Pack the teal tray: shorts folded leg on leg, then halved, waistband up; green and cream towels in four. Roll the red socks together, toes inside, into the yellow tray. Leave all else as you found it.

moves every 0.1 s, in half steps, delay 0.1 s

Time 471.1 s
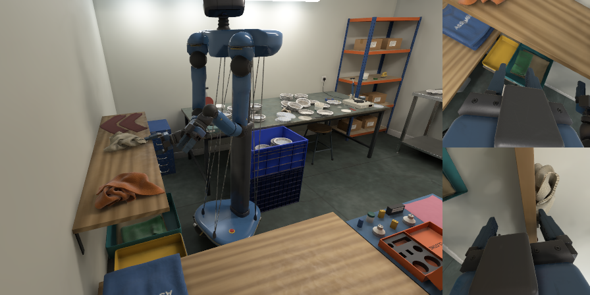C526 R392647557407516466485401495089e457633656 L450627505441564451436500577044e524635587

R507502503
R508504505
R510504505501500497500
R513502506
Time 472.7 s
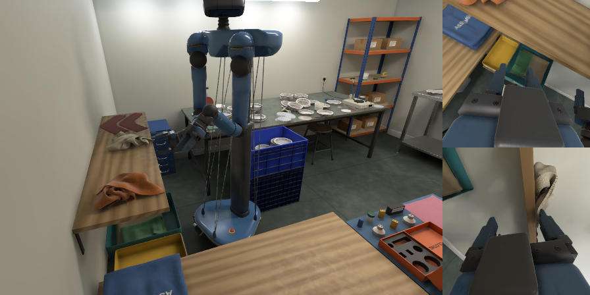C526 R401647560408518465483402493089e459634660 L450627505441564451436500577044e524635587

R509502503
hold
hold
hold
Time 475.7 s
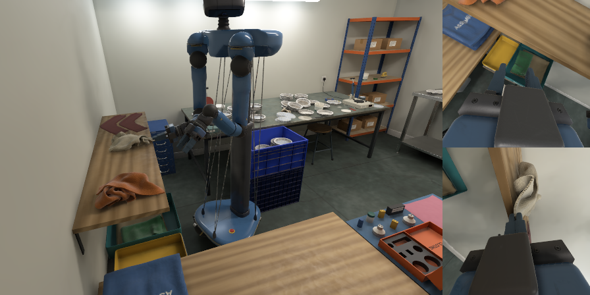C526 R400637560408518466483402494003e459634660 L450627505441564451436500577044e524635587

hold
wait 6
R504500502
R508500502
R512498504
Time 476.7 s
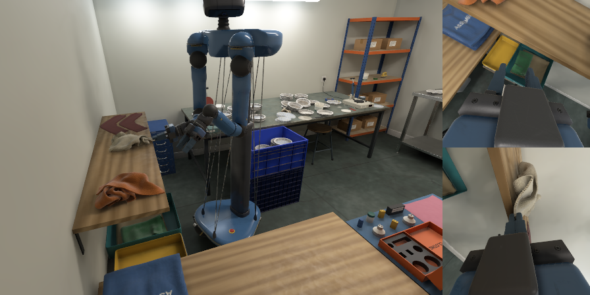C526 R401637560408518466483402494003e459634660 L450627505441564451436500577044e524635587

R515498505
R516500506
R516498506
R516498506
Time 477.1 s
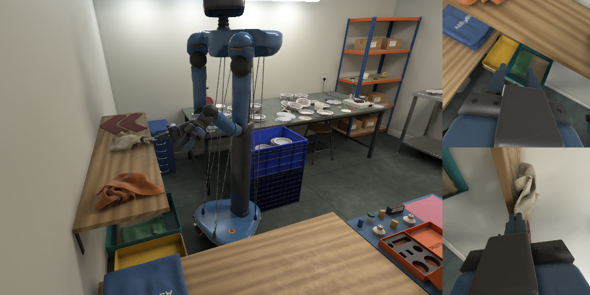C526 R404637561408518466483402494003e460634661 L450627505441564451436500577044e524635587

R515500505501500502500
R512500504
R509500503
hold
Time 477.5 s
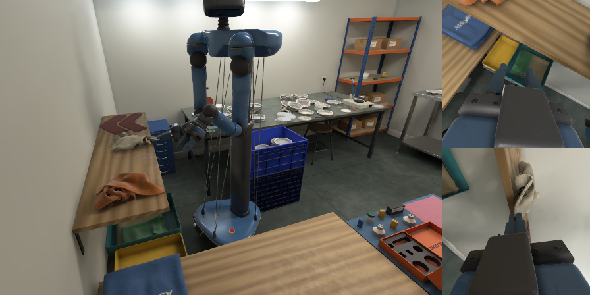C526 R407636562408517466484401494003e460634662 L450627505441564451436500577044e524635587

hold
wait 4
R503500501500500500510
R503502501500500500521
R501504502
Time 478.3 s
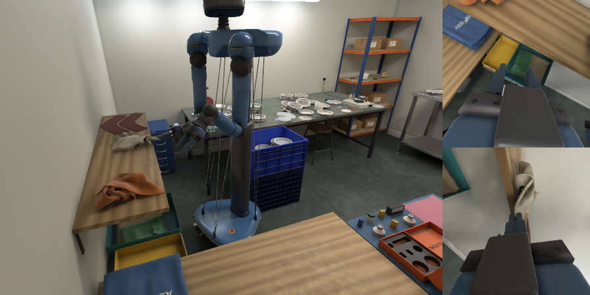C526 R407636562408517466484401494003e460634662 L450627505441564451436500577044e524635587

R501504502500500500537
R501504502
R503506501499500498519
hold
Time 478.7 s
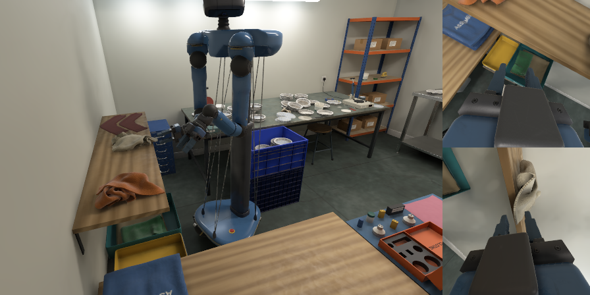C526 R408637563408517466484401494040e460634663 L450627505441564451436500577044e524635587

R500502500
hold
hold
hold
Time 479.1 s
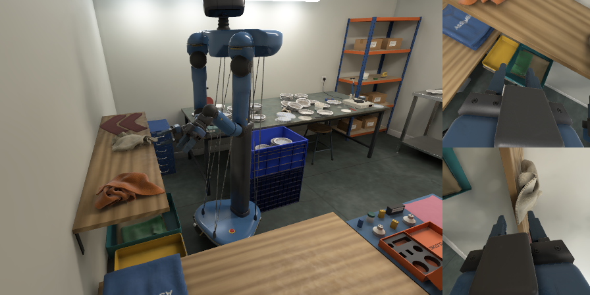C526 R408638563408518466483402494048e460634663 L450627505441564451436500577044e524635587

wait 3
R497500499
R496500498
R493500497
R491500497
R489500498
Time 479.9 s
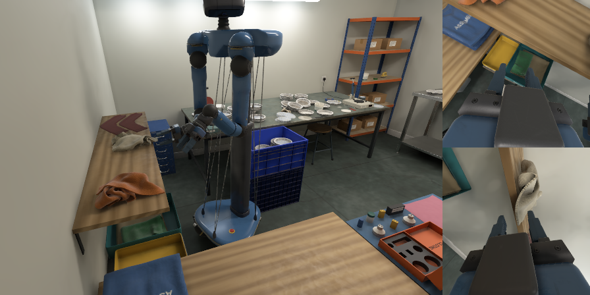C526 R407638562408518466483402494048e460634662 L450627505441564451436500577044e524635587

R489498498
R488498496
R490500495
R491500497
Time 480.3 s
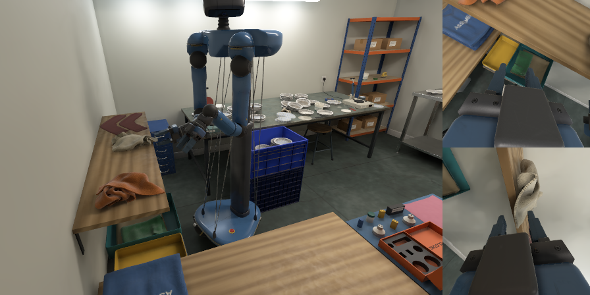C526 R404638561408518465483402494048e460634661 L450627505441564451436500577044e524635587

R491500497
R488498496499500503500
R488498496499500503471
R492496498
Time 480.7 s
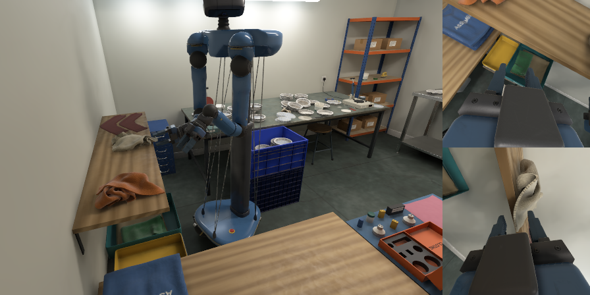C526 R402638560408517465484401494048e459634660 L450627505441564451436500577044e524635587

R496492498500500500460
R497492499500500500460
R498494501500500500460
R500496500500500500465
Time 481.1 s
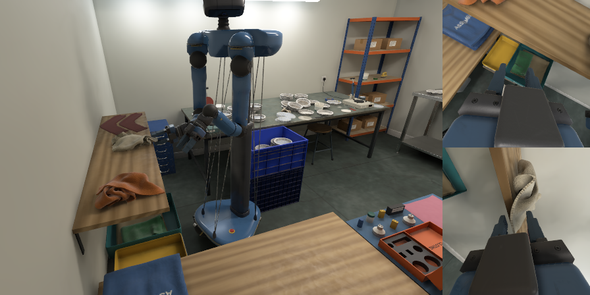C526 R401637560408517466484401494036e459634660 L450627505441564451436500577044e524635587

hold
hold
hold
hold
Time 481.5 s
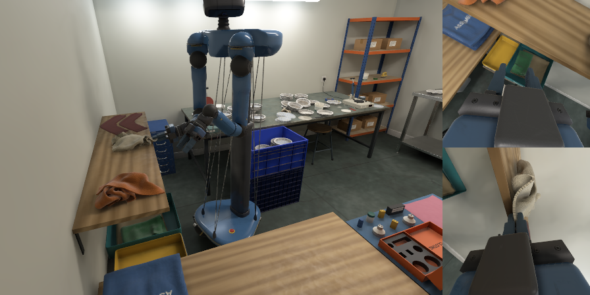C526 R400637560408517466484401494006e459634660 L450627505441564451436500577044e524635587

hold
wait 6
R502486499501498497500
R504470500503498493500
R504454500503498491500
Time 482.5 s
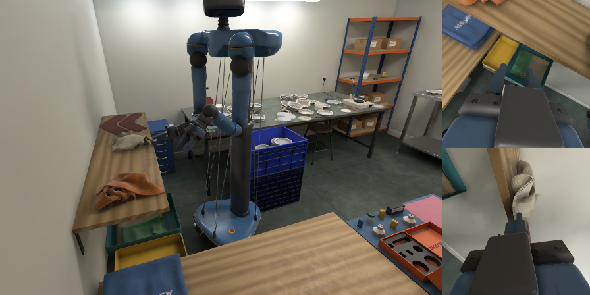C526 R401635560408517465484402494003e459634660 L450627505441564451436500577044e524635587

R506442498503496491500
R507436496505496490500
R506434494505496490500
R506434494503496491500
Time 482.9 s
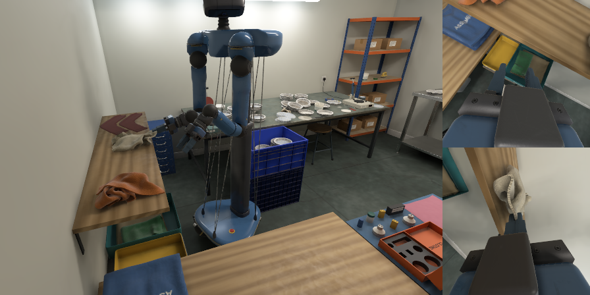C526 R402624559410525463477403490003e459633657 L450627505441564451436500577044e524635587

R506436494503494491500
R506436494503494491500
R503436493503494493500
R505436492503494493500
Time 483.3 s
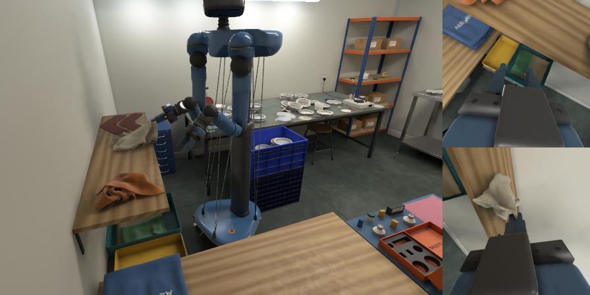C526 R403609558414533461470406486003e458631649 L450627505441564451436500577044e524635587

R505434492503494491500
R506434491503494491500
R506436491505492492500
R506436491504492495500
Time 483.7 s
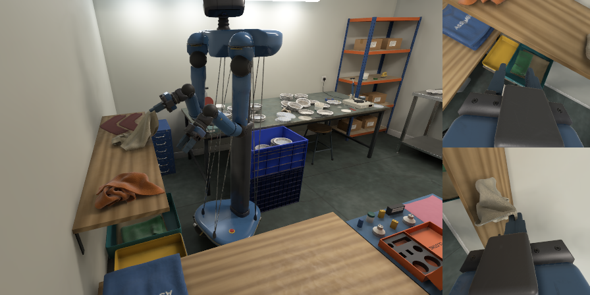C526 R404595556418539457465408482003e457627639 L450627505441564451436500577044e524635587

R509434492502494496500
R510434494502494496500
R512436492502492496500
R512436492502492496500
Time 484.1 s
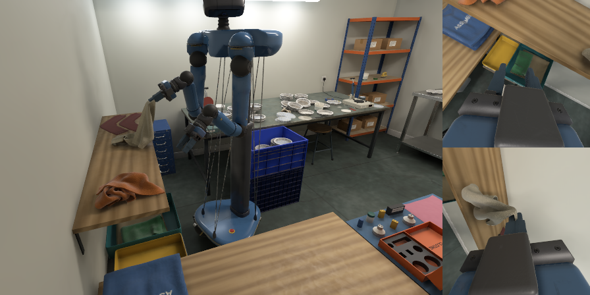C526 R406580554422543454463410478003e456621627 L450627505441564451436500577044e524635587

R512436492502492496500
R510448494502494496500
R508464495501496497500
R505482497
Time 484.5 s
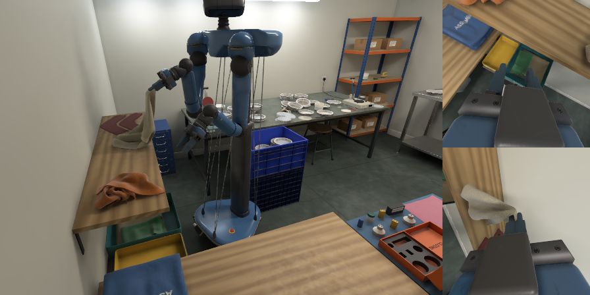C526 R409567553426546450462411475003e455613615 L450627505441564451436500577044e524635587

R500494500500498500500
hold
hold
hold
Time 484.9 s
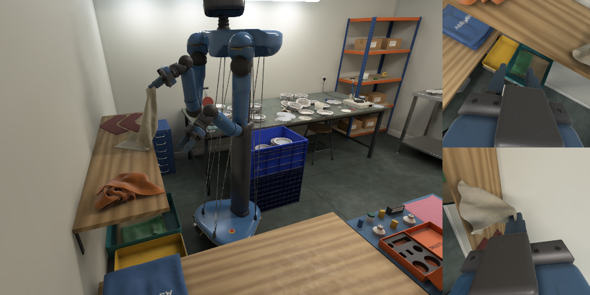C526 R409565552427546449462411474003e455611614 L450627505441564451436500577044e524635587

hold
hold
hold
hold
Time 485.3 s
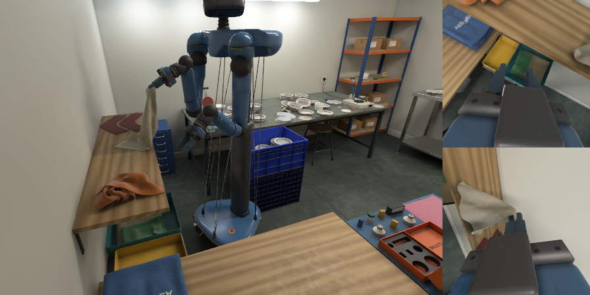C526 R409565552427546449462411474003e455611614 L450627505441564451436500577044e524635587

B496503495
B487509485
R506498501 B477516475
B471521468
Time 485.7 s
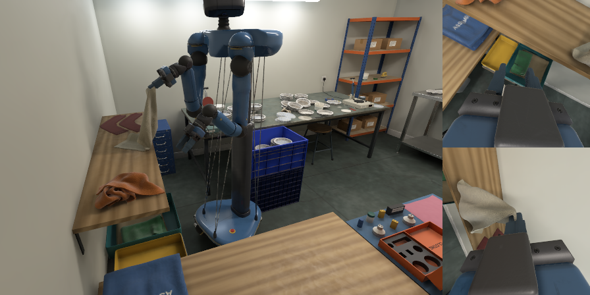C526 R408565554426546451461411475003e457611615 L448628506441565452437500578044e525635586

B470522466
B473520469
B480515477
B490507487
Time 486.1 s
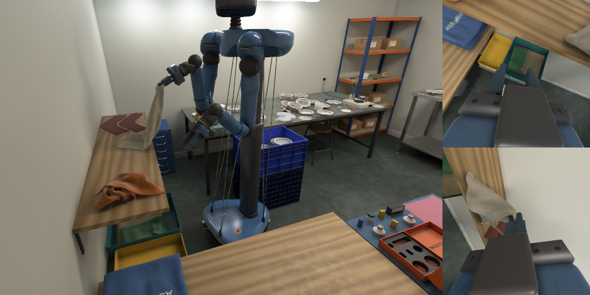C526 R419564565421545458460411479003e470611620 L454627513436564458445500584044e535635585

B495503496
B491506499
B480512498
B471517496
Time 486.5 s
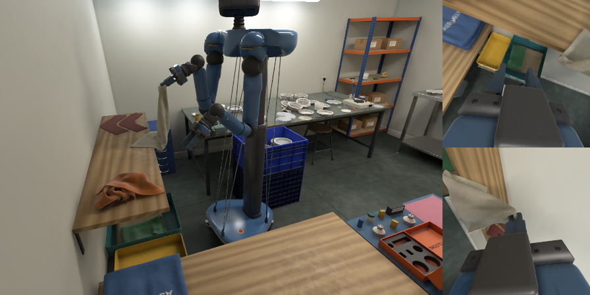C526 R420565566421546460459411480003e475611621 L453628514435565460447500585044e539635584

B468520496
B471519497
B478514498
B489506498
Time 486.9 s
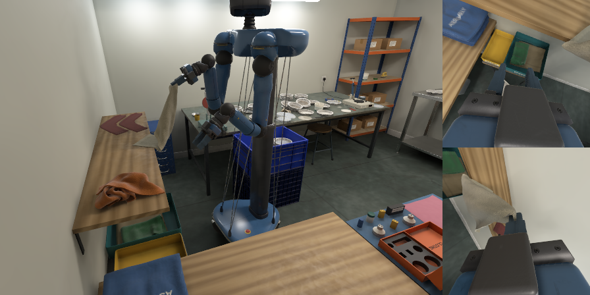C526 R437564567420545461460411480003e490611621 L470627514434564460448500586044e553635583

B496503499
B491506501
B480513503
B471518504
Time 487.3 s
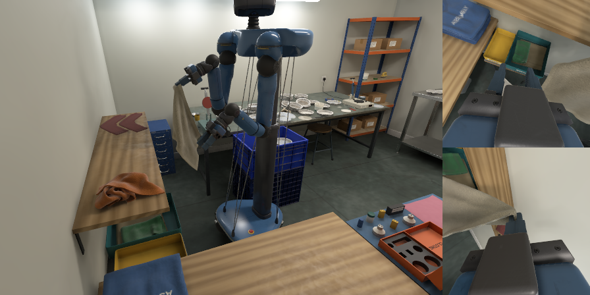C526 R439566567420546461458411480003e495611620 L472628514435565461448500586044e559635583

B466521505
B466521505
B473517504
B484510502
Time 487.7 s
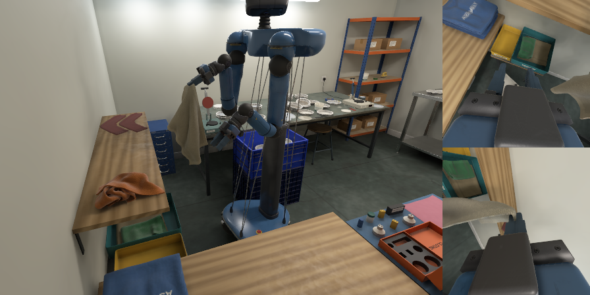C526 R460564564420545460460411479003e512611618 L493627511435564460447499585044e576635582

B495504501
B499504507
B496510520
B489519534
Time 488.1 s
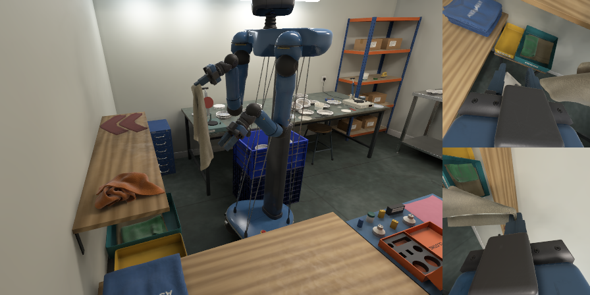C526 R464565562421546459459411479003e518611617 L498627510435564459446500584044e583635581

B482527544
B478532552
B477533556
B478533556
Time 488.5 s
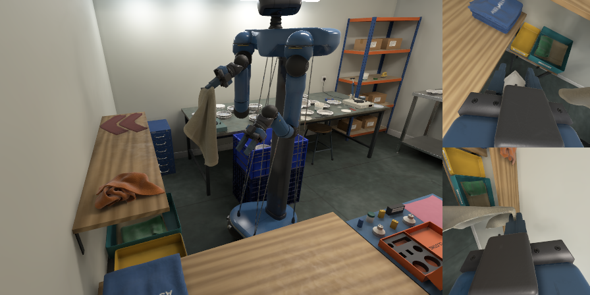C526 R486565543427546449462411474003e532611604 L526628495441564451436500577044e601635577

B480530552
B483525546
B487520537
B491514526
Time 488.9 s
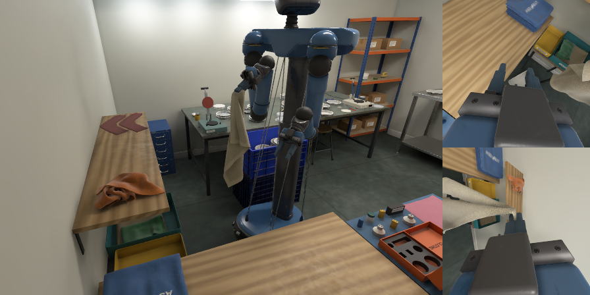C526 R519565523436546438467411468003e553611591 L566628483450564442424500565044e625635575

B496507513
B500504509
B503508518
B504516534
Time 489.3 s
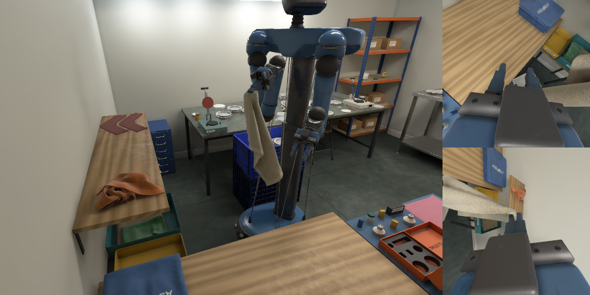C526 R530564517439545435469411467003e560611587 L580627480453564439421499561044e633635575

B505523549
B506528560
B506530565
B506530565
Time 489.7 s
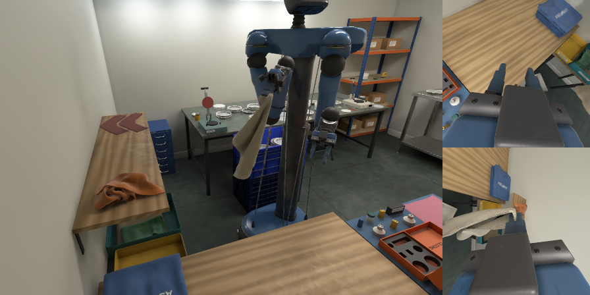C526 R548565501450546427473411463003e572611574 L603627471463564433413500549044e645635572

B506528561
B505523552
B504516539
B502509524
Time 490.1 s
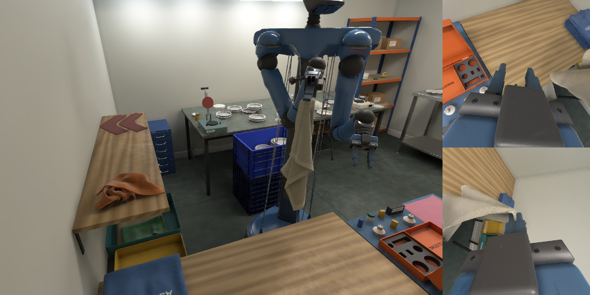C526 R585565481464546419481411458003e591611558 L643628462475564428405499532044e663635571

B502504510
B507504507
B515507512
B523512520
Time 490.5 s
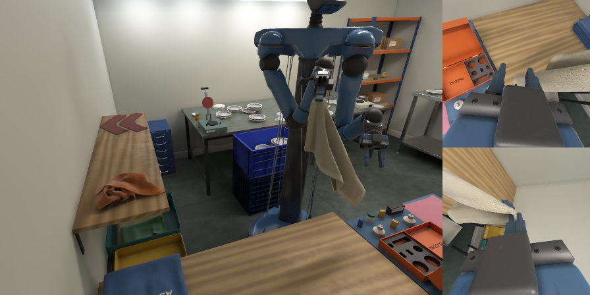C526 R592564479468546417483411458003e596611554 L652627462479564426404500528044e668635570

B526515523
B525514522
B519511517
B510506509
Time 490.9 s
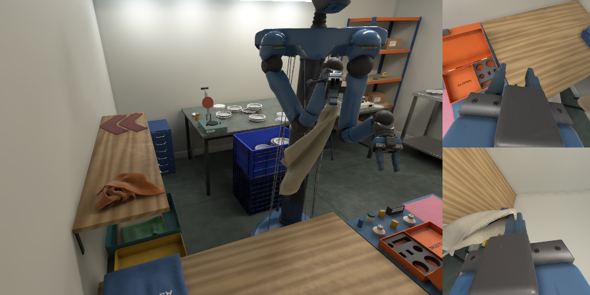C526 R602565464474546415486411456003e601611541 L663628451484565425402500521044e672635562

hold
hold
hold
hold
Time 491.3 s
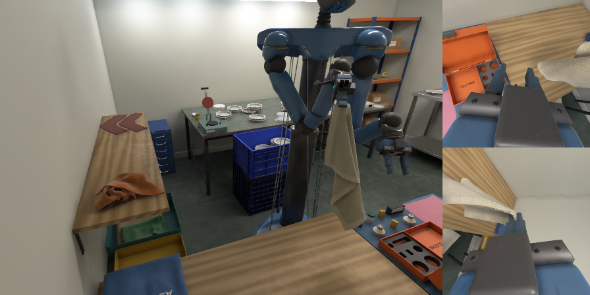C526 R606565461475546415487411456003e603611537 L667628449485564425402500520044e673635559

hold
hold
hold
hold
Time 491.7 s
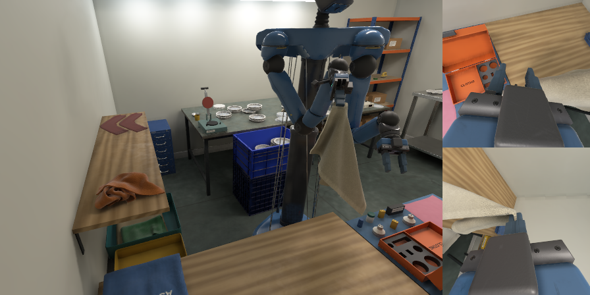C526 R605565461475546415487411456003e603611538 L667628450485564425402500520044e673635560

hold
hold
hold
hold
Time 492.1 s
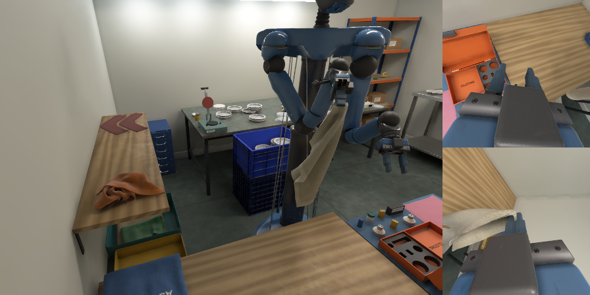C526 R605565462475546415487411456003e603611538 L666627450485564425402500520044e673635560

hold
hold
hold
hold
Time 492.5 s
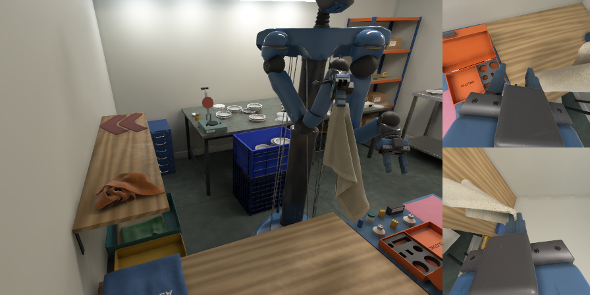C526 R606565461475546415487411456003e603611538 L667628449485564425402500520044e673635560

hold
hold
hold
hold
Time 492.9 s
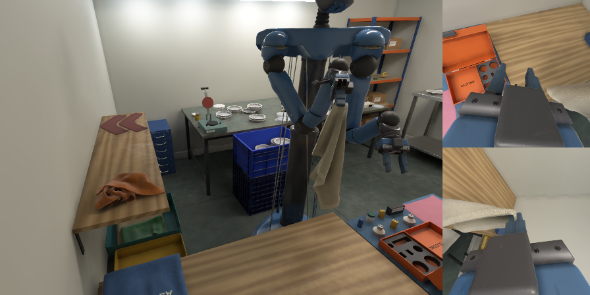C526 R605565462475546415487411456003e603611538 L666627450485564425402500520044e673635560

hold
hold
hold
hold
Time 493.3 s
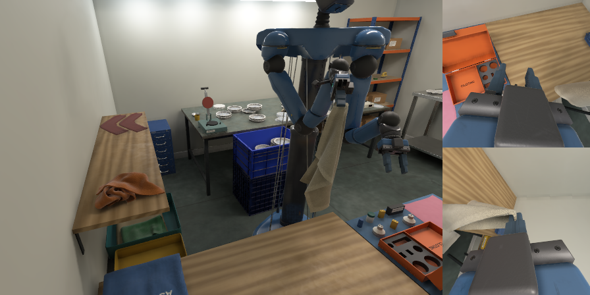C526 R605565461475546415487411456003e603611538 L667627450485564425402500520044e673635560

hold
hold
hold
hold
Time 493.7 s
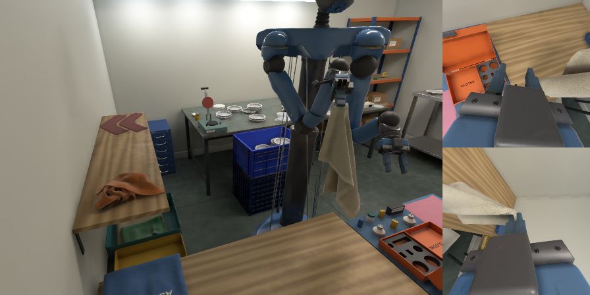C526 R605565461475546415487411456003e603611538 L667627450485564425402500520044e673635560

hold
hold
hold
hold
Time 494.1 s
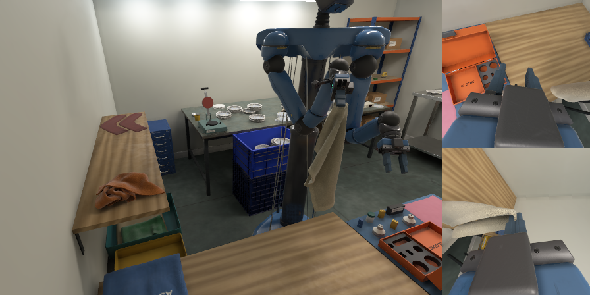C526 R605565461475546415487411456003e603611538 L667627450485564425402500520044e673635560

hold
hold
hold
hold
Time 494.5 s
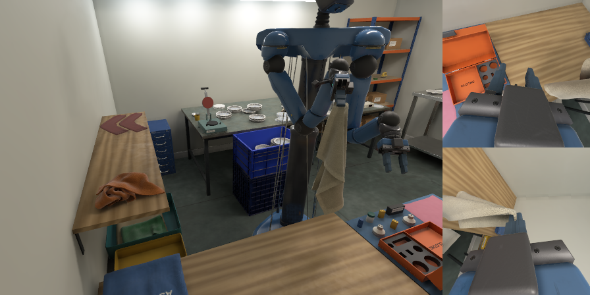C526 R605565461475546415487411456003e603611538 L667627450485564425402500520044e673635560

hold
hold
hold
hold
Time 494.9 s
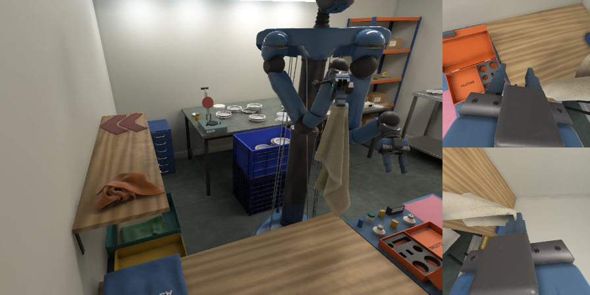C526 R605565461475546415487411456003e603611538 L667627450485564425402500520044e673635560

hold
hold
hold
hold
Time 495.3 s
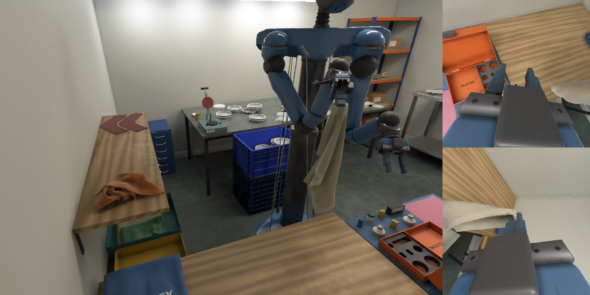C526 R605565461475546415487411456003e603611538 L667627450485564425402500520044e673635560

hold
hold
hold
hold
